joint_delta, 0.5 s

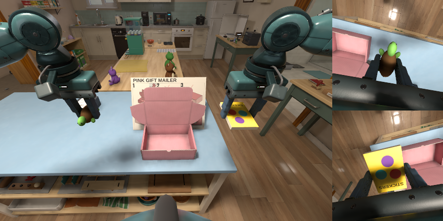R joints 121 52 -102 116 107 -91 62, 402 -205 340, 10 0 -100, 0 100 0, 70. L joints 100 55 -77 116 102 -104 64, 400 219 340, 7 -2 -100, -2 100 -2, 32. Torso joints 444. Base. Head 0 39. Camera 114 0 583, 78 0 -63, 0 -100 0

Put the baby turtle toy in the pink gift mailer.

R366331447360423619517488 L383417427391377604453496 B500500500
